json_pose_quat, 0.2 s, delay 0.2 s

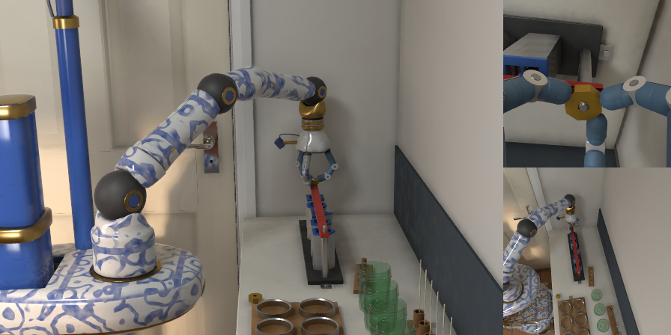R 507 407 122, 0 -1 -100, 42 91 -1, 25, tips 0 -23 132, 14 12 131, -12 17 131. Base. Camera 361 -1640 720, -1 97 -26, 100 0 -3
{"arm": {"position": [0.507, 0.407, 0.122], "rotation": [0.001, -0.213, -0.977, 0.004], "gripper": 0.025, "thumb": [0.000, -0.023, 0.132], "index": [0.014, 0.012, 0.131], "middle": [-0.012, 0.017, 0.131]}, "base": [0.000, 0.000, 0.000]}

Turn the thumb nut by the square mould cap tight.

{"arm": {"position": [0.511, 0.403, 0.121], "rotation": [0.001, -0.268, -0.963, 0.004], "gripper": 0.010, "thumb": [0.000, -0.010, 0.124], "index": [0.009, 0.009, 0.128], "middle": [-0.009, -0.006, 0.121]}}
